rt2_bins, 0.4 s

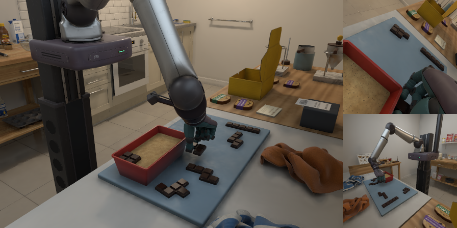R 542 -36 41, 0 0 -100, -15 99 0, 9, tips 18 30 107, 18 63 108, 6 45 63, -10 42 57, -22 41 52. Base. Camera 869 -644 450, -51 76 -40, 83 56 1

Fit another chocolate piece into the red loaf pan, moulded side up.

0 120 121 171 128 127 64 255 128 128 128 128 128 128 128 129 127 128 128 128 128 128 128 128 128 128
